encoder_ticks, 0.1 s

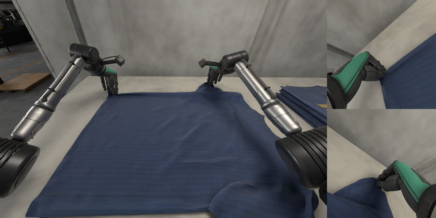R joints 89 16 -31 47 23 -56 16, 854 -241 37, 28 -2 -96, 96 -6 28, 0, tips 15 40 125, 22 50 126, 4 48 126, -12 47 122, -27 49 109. L joints 86 21 -31 60 33 -80 13, 773 229 27, -1 0 -100, -100 3 1, 0, tips 13 -43 125, 22 -51 126, 1 -50 126, -12 -47 122, -27 -49 110. Torso joints 98. Base. Head 0 18. Camera 245 0 332, 79 0 -61, 0 -100 0
3059,2231,1691,2583,2308,1406,2233,0,15,40,125,22,50,126,4,48,126,-12,47,122,-27,49,109,3026,2284,1693,2733,2419,1140,2195,0,13,-43,125,22,-51,126,1,-50,126,-12,-47,122,-27,-49,110,98,0,0,2048,2047,2252

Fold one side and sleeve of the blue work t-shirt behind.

3063,2219,1687,2549,2282,1473,2245,0,21,79,103,18,28,114,5,37,119,-12,48,122,-28,50,109,3026,2284,1692,2733,2419,1140,2195,0,20,-81,103,18,-27,114,5,-39,119,-12,-47,122,-27,-49,110,98,0,0,2048,2047,2253
